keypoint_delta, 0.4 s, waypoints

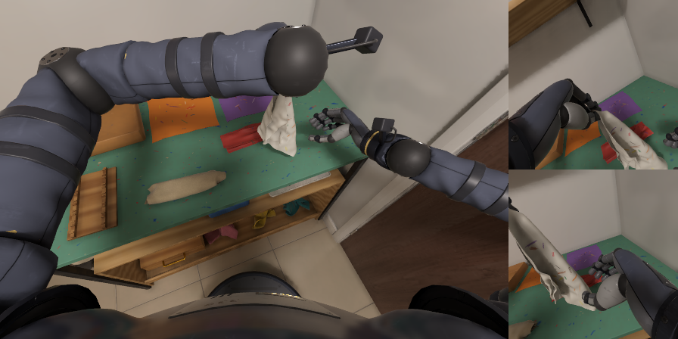R 157 434 394, -79 57 25, 19 -16 97, 34, tips 15 23 124, 21 72 125, 4 72 125, -13 72 122, -28 74 109. L 48 276 415, 6 89 45, 23 42 -88, 0, tips 15 -42 125, 21 -53 126, 3 -45 125, -12 -47 122, -28 -49 109. Base. Head 0 58. Camera 1403, 0 85 53, 100 0 0

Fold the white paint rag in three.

R474499448502490550528492542t500500500i500500500m500500500r500499500l500500500 L500500500t504467483i498521490m502507496r500500500l500500500 B500500500 E501500
